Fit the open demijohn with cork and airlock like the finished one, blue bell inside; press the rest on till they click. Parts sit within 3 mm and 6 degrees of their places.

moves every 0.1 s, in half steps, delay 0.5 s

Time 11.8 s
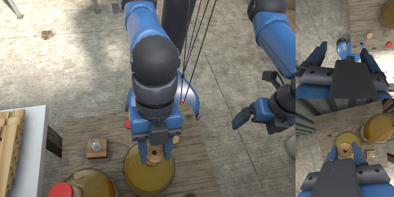C560 R509609276507590457401500484041e497581377 L584629303500600500401500512094e594585381

R501524502
R500520500
R500520500
R498520501
R499518503
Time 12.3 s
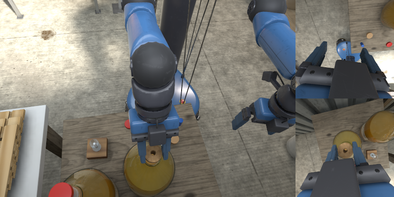C560 R509614277507590457401500484041e497582379 L584629303500600500401500512094e594585381

R501516502
R501518502
R501522502
R501532502
R501540502
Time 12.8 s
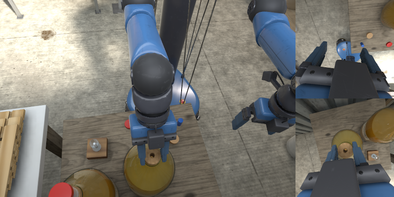C560 R509620277507590457401500484041e497583380 L584629303500600500401500512094e594585381

R499548503
R499554503
hold
hold
hold
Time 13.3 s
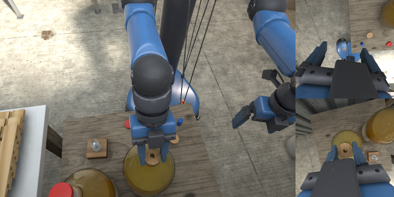C560 R509621277507589455401499485041e497584381 L584629304500600500401500512094e594585381

R499538503
R499526503
R499514503
R499504503507500501512
R499502503
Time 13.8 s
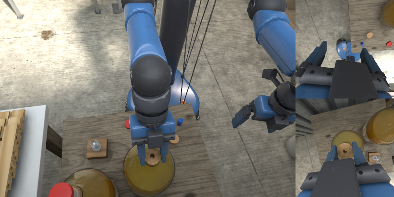C560 R509622277507588454401500485041e497584381 L584629304500600500401500512094e594585381

hold
hold
R500500500500500500500
hold
R502498499
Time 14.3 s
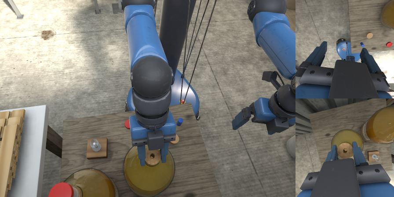C560 R509622277507590457401500485041e497584381 L584629303500600500401500512094e594585381

R502488499
R501478497
R501474497
R501476497
R502484499
hold
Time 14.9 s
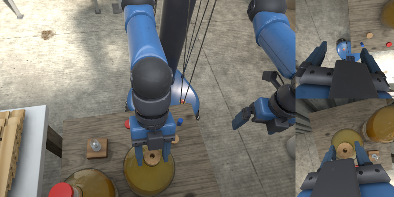C560 R509622277507590457401500485053e497584381 L584629303500600500401500512094e594585381

R500500500
R500500500500500500470
hold
hold
hold
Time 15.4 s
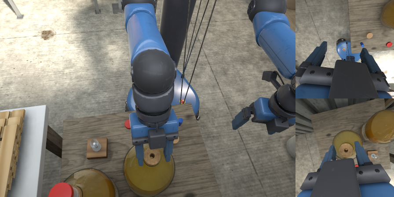C560 R510617277507590457401500485053e497582379 L584629303500600500401500512094e594585381

hold
hold
R498502501
R500508500
R500514500
R500518500
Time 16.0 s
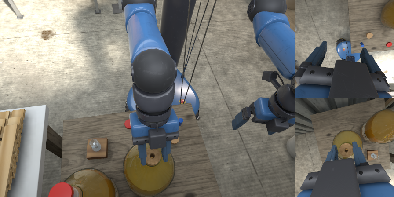C560 R510617277507590457401500485035e497582379 L584629303500600500401500512094e594585381

R500518500
R499524503
R499532503
R499540503
R499548503
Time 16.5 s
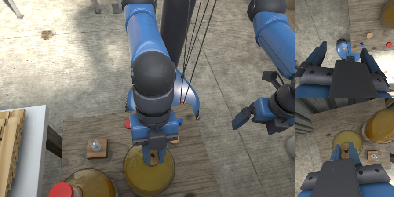C560 R510618276507590457401500485023e497583379 L584629303500600500401500512094e594585381

R498556501
R498562501
hold
hold
hold
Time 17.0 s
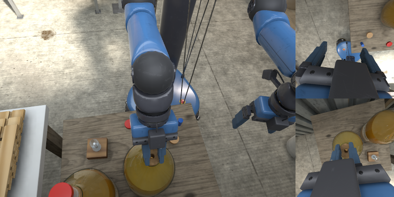C560 R510619276507589455401500485023e497583380 L584629304500600500401500512094e594585381

R500544500
R500524500
R500504500
R500488500503500501530
R500484500
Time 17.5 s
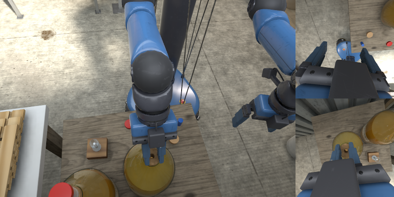C560 R510619276507588454401500485023e497583380 L584629304500600500401500512094e594585381

R500488504500500500500
hold
hold
hold
R501504497
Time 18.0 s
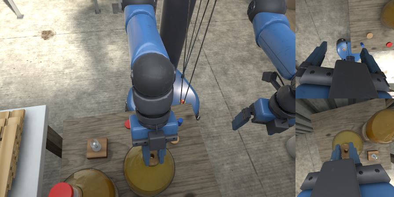C560 R509618276507590457401500485023e497583379 L584630302500600501401500512094e594585381

R500510500
R500518504
R498520505
R498518505
R499512503
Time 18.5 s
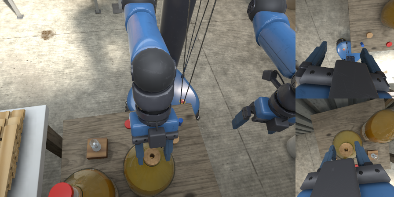C560 R509617277507590457401500485053e497582379 L584629303500600500401500512094e594585381

hold
hold
R500500500500500500460
R501500502500500500460
R501500502500500500460
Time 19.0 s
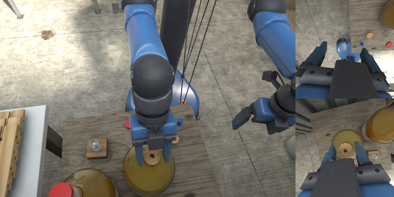C560 R509621277507590457401500485053e497583380 L584629303500600500401500512094e594585381

hold
R498498501500500500460
R500498500500500500490
R500498500500500500490
R500498500500500500490
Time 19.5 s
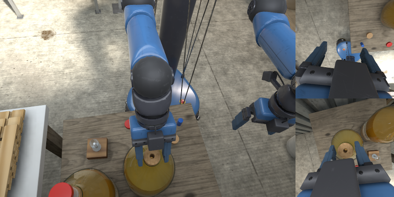C560 R509622277507590457401500485053e497583381 L584629303500600500401500512094e594585381

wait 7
R501498502
hold
R501496502
hold
hold
R501492502
R501490502498498501500
hold
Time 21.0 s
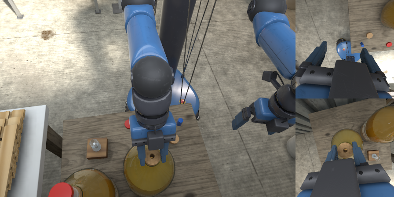C560 R509622277506590457401500485041e497583381 L584629303500600500401500512094e594585381

R501488502
hold
hold
R502498504500500500500
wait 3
R502498504500500500515
hold
hold
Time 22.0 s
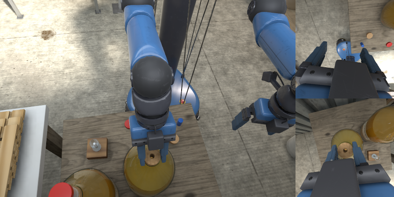C560 R509622277507590457401500484041e497584381 L584629302500600500401500512094e594585381

hold
hold
R499500503
R497494504500500500504
R498474510
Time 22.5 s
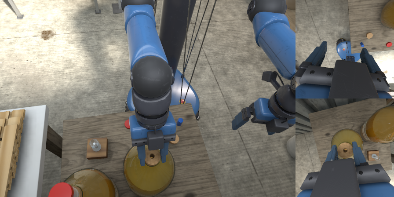C560 R509622277507590457401500484041e497584381 L584629303500600500401500512094e594585381

R493462519
R485466529498502501500
R470478543500504500500
R451494559500508500500
R435512564499512498500
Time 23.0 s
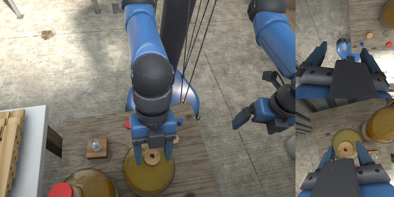C560 R509620278507590457401500484060e497584381 L584629303500600500401500512094e594585381

R427536557501514497500
R428554543501514497500
R432570530500514500500
R436580519500516500500
R440584513500516500500
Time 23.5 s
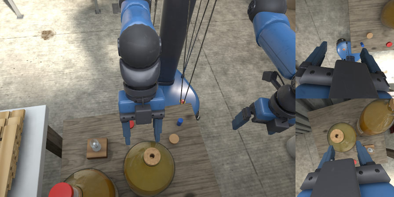C560 R501614290505590456401500489060e494588389 L584629303500600500401500512094e594585381

R442586508500518500500
R442588508501518502500
R444586507501516502500
R443586505501516502500
R443584505499516503500
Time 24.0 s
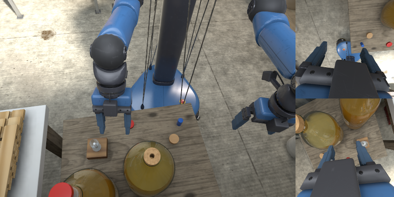C560 R481632299500590456400502503060e489594402 L584629303500600500401500512094e594585381

R446580508499514503500
R455570508500510500500
R471552505500506500500
R486532504
R495514503
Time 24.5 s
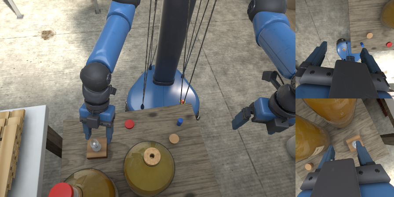C560 R465657301492590457402501519060e487594404 L584629303500600500401500512094e594585381

hold
hold
R501510502
R502524504
R501538506
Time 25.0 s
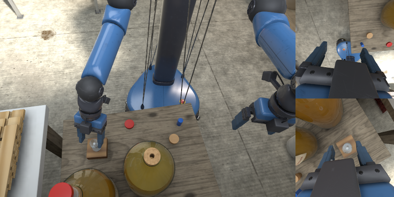C560 R457672302489590458403500526060e483592400 L584629303500600500401500512094e594585381

R499546507500502500500
R500542504
R501534502
R501528502
R500518500
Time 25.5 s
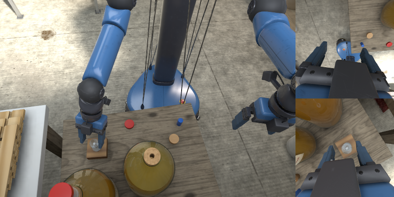C560 R457676303489590458403500526060e483592399 L584629303500600500401500512094e594585381

R501510502
hold
R500498500
hold
hold
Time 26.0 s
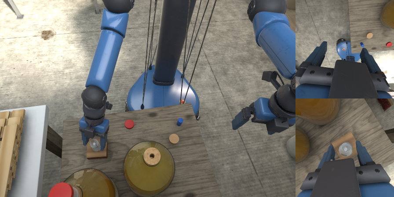C560 R457686303489590458404500526060e482590393 L584629303500600500401500512094e594585381

hold
R499500498
R499502498
hold
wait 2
R501500502501500502470
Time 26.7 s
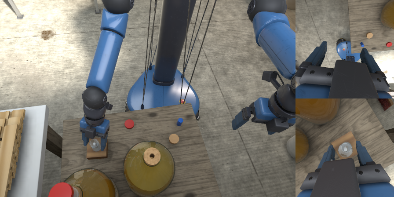C560 R457687304489590458404500526060e481589392 L584629303500600500401500512094e594585381

hold
hold
hold
hold
hold
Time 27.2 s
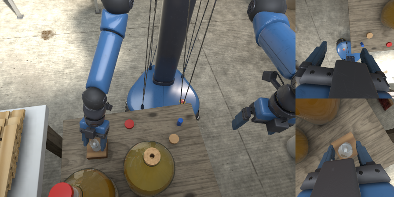C560 R457687303488590458404500526060e481589391 L584629303500600500401500512094e594585381

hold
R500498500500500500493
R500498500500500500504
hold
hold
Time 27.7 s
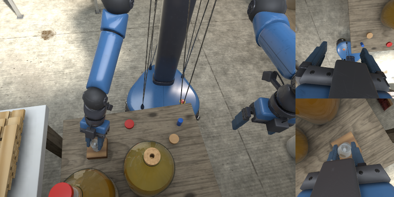C560 R457687303488590458404499526035e481589391 L584629303500600500401500512094e594585381

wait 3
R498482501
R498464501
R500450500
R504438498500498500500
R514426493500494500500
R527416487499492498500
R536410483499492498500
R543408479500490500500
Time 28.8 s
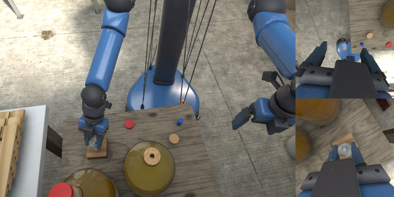C560 R456682303488590458404499526036e482590395 L584629303500600500401500512094e594585381

R544408477500488500500
R544408477502486499500
R542408478502486499500
R543408479500486500500
R543408479500486500500
